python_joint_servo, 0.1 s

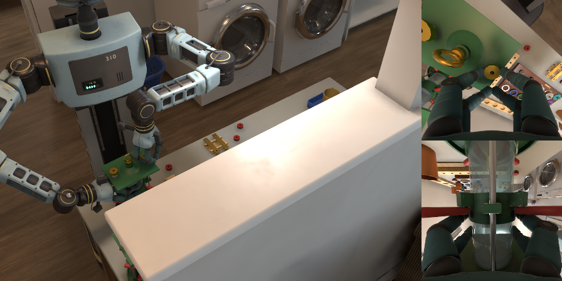R joints 80 49 -114 96 -4 46 -27, 414 -31 155, -16 95 -27, -99 -17 0, 67, tips 19 -41 130, 19 43 131, -19 39 131, -19 -37 131. L joints 93 26 -86 105 -86 95 -149, 418 40 240, -1 0 -100, -67 74 0, 20, tips 19 18 131, 19 -17 131, -19 -6 127, -19 7 127. Torso joints 712. Base. Camera 1428 -197 1343, -64 29 -71, 42 91 -2
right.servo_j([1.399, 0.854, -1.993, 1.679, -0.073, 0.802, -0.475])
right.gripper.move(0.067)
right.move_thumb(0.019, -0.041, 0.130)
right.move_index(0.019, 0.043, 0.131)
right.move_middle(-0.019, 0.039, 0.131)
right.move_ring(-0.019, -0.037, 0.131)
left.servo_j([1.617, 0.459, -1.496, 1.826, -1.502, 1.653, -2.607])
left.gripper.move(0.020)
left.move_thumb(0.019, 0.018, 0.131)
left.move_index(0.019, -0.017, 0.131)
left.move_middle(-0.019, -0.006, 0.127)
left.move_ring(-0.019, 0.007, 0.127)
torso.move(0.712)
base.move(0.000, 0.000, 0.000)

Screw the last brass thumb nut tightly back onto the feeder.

right.servo_j([1.397, 0.854, -1.992, 1.679, -0.071, 0.806, -0.478])
right.gripper.move(0.053)
right.move_thumb(0.018, -0.009, 0.123)
right.move_index(0.026, -0.007, 0.114)
right.move_middle(-0.012, -0.008, 0.113)
right.move_ring(-0.012, 0.008, 0.114)
left.servo_j([1.618, 0.473, -1.497, 1.852, -1.507, 1.646, -2.397])
left.gripper.move(0.024)
left.move_thumb(0.019, 0.021, 0.131)
left.move_index(0.019, -0.021, 0.131)
left.move_middle(-0.019, -0.009, 0.127)
left.move_ring(-0.019, 0.010, 0.127)
